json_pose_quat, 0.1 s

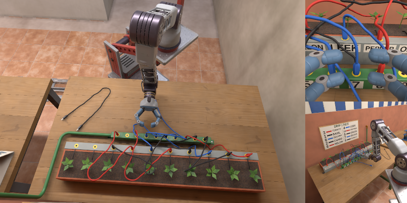R 567 -487 89, 63 -76 -17, -76 -65 6, 32, tips 18 -24 130, 18 24 130, -18 24 130, -18 -25 131. Base. Camera 810 -717 939, -33 36 -87, 72 69 1
{"arm": {"position": [0.567, -0.487, 0.089], "rotation": [0.289, 0.703, -0.305, 0.574], "gripper": 0.032, "thumb": [0.018, -0.024, 0.130], "index": [0.018, 0.024, 0.130], "middle": [-0.018, 0.024, 0.130], "ring": [-0.018, -0.025, 0.131]}, "base": [0.000, 0.000, 0.000]}

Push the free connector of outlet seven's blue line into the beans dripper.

{"arm": {"position": [0.559, -0.467, 0.115], "rotation": [0.271, 0.784, -0.303, 0.469], "gripper": 0.040, "thumb": [0.018, -0.028, 0.130], "index": [0.018, 0.028, 0.130], "middle": [-0.018, 0.028, 0.130], "ring": [-0.018, -0.028, 0.131]}}
